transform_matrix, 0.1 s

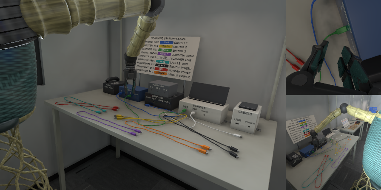R 804 59 870, 0 1 -100, 82 -58 0, 36. Base. Camera -68 -806 1188, 73 62 -27, 66 -75 4
matrix: 0.578 0.816 0.004 0.804 0.816 -0.578 0.013 0.059 0.013 -0.004 -1.000 0.870; gripper: 0.036
base: 0.000 0.000 0.000

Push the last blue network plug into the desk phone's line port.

matrix: 0.305 0.952 0.000 0.806 0.952 -0.305 0.005 0.012 0.005 -0.002 -1.000 0.870
base: 0.000 0.000 -0.001
